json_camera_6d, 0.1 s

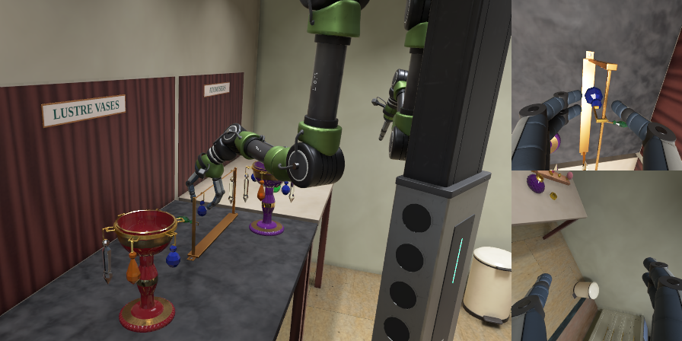R 539 -199 1637, 18 26 95, 45 -88 15, 126, tips 0 -75 146, 12 74 147, -12 74 147. L -167 95 1270, -23 92 31, -93 -30 21, 41, tips 0 30 146, 12 -29 146, -12 -28 146. Base. Camera 1395, 6 -96 -27
{"right": {"position": [0.539, -0.199, 1.637], "rotation": [-0.873, -0.403, 0.275, 0.453, -0.878, 0.154], "gripper": 0.126, "thumb": [0.000, -0.075, 0.146], "index": [0.012, 0.074, 0.147], "middle": [-0.012, 0.074, 0.147]}, "left": {"position": [-0.167, 0.095, 1.270], "rotation": [-0.283, 0.239, -0.929, -0.932, -0.296, 0.207], "gripper": 0.041, "thumb": [0.000, 0.030, 0.146], "index": [0.012, -0.029, 0.146], "middle": [-0.012, -0.028, 0.146]}, "base": [0.000, 0.000, 0.000]}

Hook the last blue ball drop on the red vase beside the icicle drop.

{"right": {"position": [0.539, -0.199, 1.637], "rotation": [-0.873, -0.402, 0.275, 0.453, -0.878, 0.153], "gripper": 0.126, "thumb": [0.000, -0.075, 0.146], "index": [0.012, 0.074, 0.147], "middle": [-0.012, 0.074, 0.147]}, "left": {"position": [-0.157, 0.054, 1.256], "rotation": [-0.283, 0.238, -0.929, -0.932, -0.295, 0.209], "gripper": 0.041, "thumb": [0.000, 0.030, 0.146], "index": [0.012, -0.029, 0.146], "middle": [-0.012, -0.028, 0.146]}, "base": [0.000, 0.000, 0.000]}
